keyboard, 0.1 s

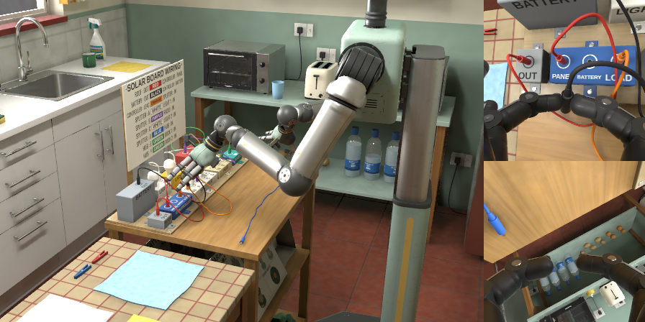R 168 843 2207, -2 81 59, -78 -38 50, 20, tips 0 -19 129, 23 103 129, 0 19 130, -23 95 135. L -185 807 1819, -58 81 -3, 37 29 88, 6, tips 0 15 129, 23 -78 145, 0 -9 131, -23 -78 145. Base. Camera 947, 0 37 93, 100 -1 0

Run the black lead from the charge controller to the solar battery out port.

L> a7 r1 w5 i1 q3 j2 x6
